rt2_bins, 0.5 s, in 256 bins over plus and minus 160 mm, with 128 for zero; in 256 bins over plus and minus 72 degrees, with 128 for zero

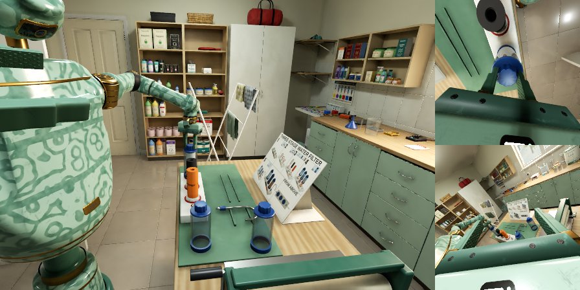R 357 -246 588, 45 89 -7, 82 -44 -36, 110. L 229 581 223, -2 1 -100, -99 12 2, 39. Base. Camera 578 -452 608, -19 93 -33, 98 20 2

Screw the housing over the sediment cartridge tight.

0 128 128 128 128 128 128 0 128 128 127 125 127 22 176 128 128 128
